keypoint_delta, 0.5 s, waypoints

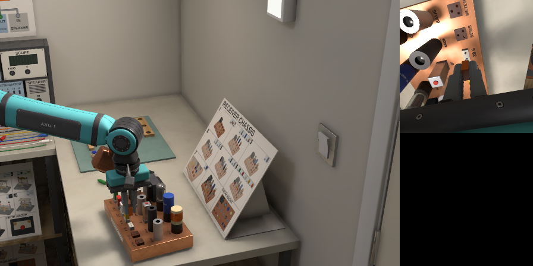R -193 842 1308, 0 100 0, -91 0 -41, 11. Base. Camera 948, 0 42 91, 100 0 0

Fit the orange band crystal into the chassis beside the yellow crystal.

R501519498490499495510499503 B500500500
